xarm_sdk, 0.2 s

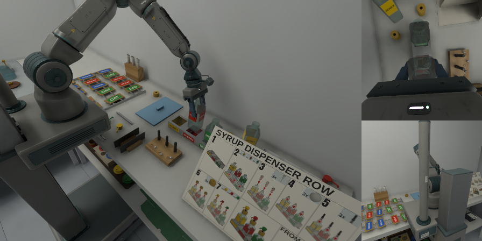R 478 -354 164, 0 -34 -94, -100 -1 0, 58. Base. Camera -74 -706 648, 59 49 -64, 67 -74 6
arm.set_servo_cartesian([477.6, -353.8, 163.6, 179.7, -19.7, -89.6])
arm.set_gripper_position(446)
base.move(0.0, 0.0, 0.0)

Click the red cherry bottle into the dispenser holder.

arm.set_servo_cartesian([477.6, -353.7, 149.9, 179.7, -19.7, -89.6])
arm.set_gripper_position(369)
base.move(-0.2, 0.0, 0.0)
